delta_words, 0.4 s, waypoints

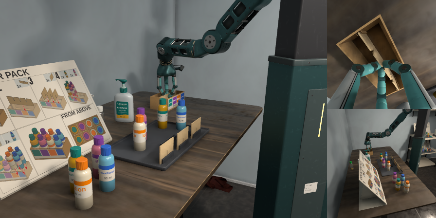R 22 344 1463, 6 100 -5, 4 -5 -100, 2, tips 0 -8 151, 10 6 153, -7 4 151. Base. Camera 398, 0 27 96, 100 -1 0

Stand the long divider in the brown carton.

R up 1 open 15t500492502i505503500m492504501
